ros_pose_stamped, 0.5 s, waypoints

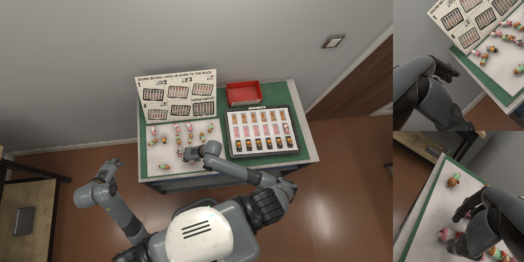R 398 -93 929, 1 1 -100, 50 87 1, 17, tips 17 23 123, 26 69 125, 6 44 75, -13 40 67. L 419 249 1111, 0 -1 -100, -89 45 0, 96, tips 17 13 122, 29 -106 123, 6 -107 125, -18 -107 121. Base. Camera 129 -19 2093, 33 -13 -93, -39 -92 -1
right_pose: {position: {x: 0.3978, y: -0.0929, z: 0.9290}, orientation: {x: 0.257, y: 0.966, z: 0.004, w: 0.002}}
right_gripper: {position: 0.0171}
right_thumb: {thumb_x: 0.0170, thumb_y: 0.0230, thumb_z: 0.1232}
right_index: {index_x: 0.0255, index_y: 0.0691, index_z: 0.1247}
right_middle: {middle_x: 0.0056, middle_y: 0.0441, middle_z: 0.0750}
right_ring: {ring_x: -0.0131, ring_y: 0.0401, ring_z: 0.0669}
left_pose: {position: {x: 0.4189, y: 0.2495, z: 1.1115}, orientation: {x: 0.526, y: -0.850, z: 0.003, w: 0.002}}
left_gripper: {position: 0.0960}
left_thumb: {thumb_x: 0.0169, thumb_y: 0.0127, thumb_z: 0.1219}
left_index: {index_x: 0.0291, index_y: -0.1060, index_z: 0.1235}
left_middle: {middle_x: 0.0056, middle_y: -0.1069, middle_z: 0.1246}
left_ring: {ring_x: -0.0180, ring_y: -0.1070, ring_z: 0.1210}
base: {forward: 0.0000, left: 0.0000, turn_left: 0.000}

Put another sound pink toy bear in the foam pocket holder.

right_pose: {position: {x: 0.3978, y: -0.0937, z: 0.9131}, orientation: {x: 0.257, y: 0.966, z: 0.004, w: 0.002}}
right_gripper: {position: 0.0073}
right_thumb: {thumb_x: 0.0170, thumb_y: 0.0288, thumb_z: 0.1232}
right_index: {index_x: 0.0252, index_y: 0.0615, index_z: 0.1247}
right_middle: {middle_x: 0.0056, middle_y: 0.0441, middle_z: 0.0754}
right_ring: {ring_x: -0.0131, ring_y: 0.0401, ring_z: 0.0672}
left_pose: {position: {x: 0.4193, y: 0.2490, z: 1.1113}, orientation: {x: 0.526, y: -0.850, z: 0.002, w: 0.002}}
base: {forward: 0.0000, left: -0.0001, turn_left: 0.000}
